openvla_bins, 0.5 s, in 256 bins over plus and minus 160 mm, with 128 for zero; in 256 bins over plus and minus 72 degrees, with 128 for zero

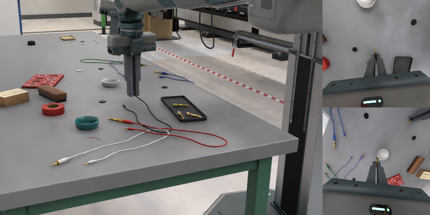R -156 -187 1436, -14 94 31, -60 17 -78, 5. L -82 -47 1259, 0 94 35, 90 -16 41, 7. Base. Camera 387, 1 -95 -32

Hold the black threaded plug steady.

133 139 29 130 113 154 0 129 98 108 187 123 91 1 128 128 128
